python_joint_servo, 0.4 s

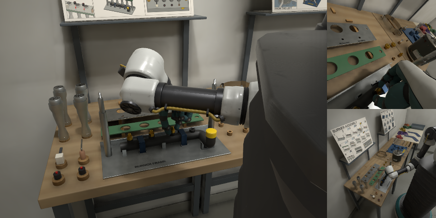R joints 1 4 89 -29 -106 113, 316 -363 55, 1 0 -100, -47 -89 0, 9, tips 16 30 124, 16 63 124, 7 44 63, -10 42 56, -22 41 52. Torso joints 462. Base. Camera 162 186 393, 28 -85 -44, -95 -30 -2
arm.servo_j([0.023, 0.077, 1.554, -0.514, -1.854, 1.967])
arm.gripper.move(0.009)
arm.move_thumb(0.016, 0.030, 0.124)
arm.move_index(0.016, 0.063, 0.124)
arm.move_middle(0.007, 0.044, 0.063)
arm.move_ring(-0.010, 0.042, 0.056)
arm.move_little(-0.022, 0.041, 0.052)
torso.move(0.462)
base.move(0.000, 0.000, 0.000)

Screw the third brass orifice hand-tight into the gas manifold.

arm.servo_j([-0.188, 0.099, 1.754, -0.545, -1.456, 1.426])
arm.gripper.move(0.011)
arm.move_thumb(0.016, 0.028, 0.124)
arm.move_index(0.015, 0.065, 0.125)
arm.move_middle(0.007, 0.044, 0.069)
arm.move_ring(-0.010, 0.041, 0.062)
arm.move_little(-0.021, 0.040, 0.057)
